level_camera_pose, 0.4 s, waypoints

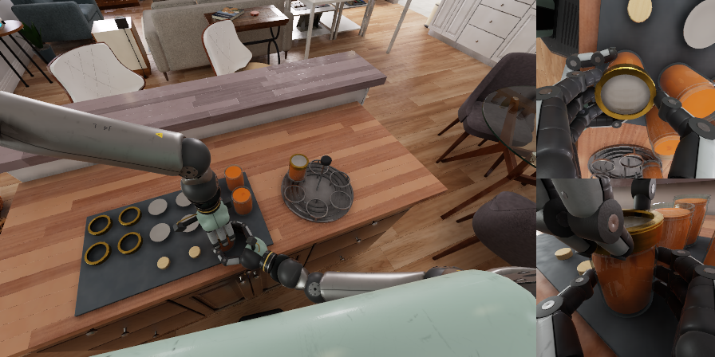R -138 685 266, -87 14 48, 48 0 88, 63, tips 0 -41 145, 23 40 146, 0 40 146, -23 40 146. L -146 620 270, -1 100 0, -48 0 88, 65, tips 0 42 145, 23 -34 146, 0 -41 146, -23 -34 146. Base. Camera 738, 0 80 59, 100 0 0
R465671316413514548548500588063t500500500i500500500m500500500r500500500 L464655318499600500452500588065t500500500i500500500m500500500r500500500 B500500500

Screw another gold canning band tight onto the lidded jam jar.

R466671317413514548548500588049t500530493i500483497m500482497r500482497 L463655317499600500543500590050t500470493i500514497m500521497r500516497
